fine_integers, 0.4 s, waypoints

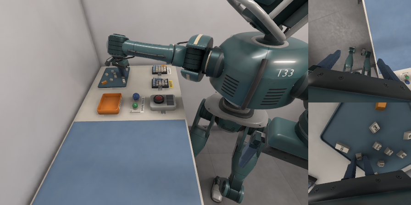R -48 -719 25, -10 2 -99, -3 -100 -2, 22. L 411 68 276, 0 0 -100, 0 -100 0, 110. Base. Camera 633 -68 586, -63 -39 -67, -50 87 -3
-4777,-71923,2479,-31186,518,1608,2167,41095,6836,27622,31413,5,5,11000,0,0,0

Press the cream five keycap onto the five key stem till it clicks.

-4798,-71911,2586,-31185,523,1691,1210,41103,6847,27623,31413,8,9,11000,59,-6,-8
